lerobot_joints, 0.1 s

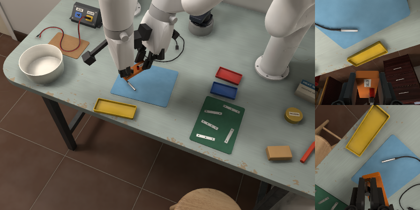R joints 64 10 -32 113 7 58 66, 479 -44 989, 0 1 -100, -60 -80 -1, 7. L joints -66 7 115 137 -39 29 -121, 401 -21 972, 39 -14 -91, 34 94 0, 29. Camera 949 336 1679, -49 -28 -83, -51 86 1
{"right_j1.pos": 64.2, "right_j2.pos": 10.5, "right_j3.pos": -31.9, "right_j4.pos": 112.6, "right_j5.pos": 7.0, "right_j6.pos": 58.5, "right_j7.pos": 66.1, "right_grip.pos": 8, "left_j1.pos": -66.4, "left_j2.pos": 7.4, "left_j3.pos": 114.6, "left_j4.pos": 137.3, "left_j5.pos": -39.3, "left_j6.pos": 28.7, "left_j7.pos": -121.1, "left_grip.pos": 33}

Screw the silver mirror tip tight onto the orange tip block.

{"right_j1.pos": 70.6, "right_j2.pos": 10.7, "right_j3.pos": -38.8, "right_j4.pos": 113.3, "right_j5.pos": 8.3, "right_j6.pos": 58.7, "right_j7.pos": 97.2, "right_grip.pos": 0, "left_j1.pos": -66.8, "left_j2.pos": 7.5, "left_j3.pos": 115.0, "left_j4.pos": 137.3, "left_j5.pos": -40.2, "left_j6.pos": 28.8, "left_j7.pos": -119.9, "left_grip.pos": 0}
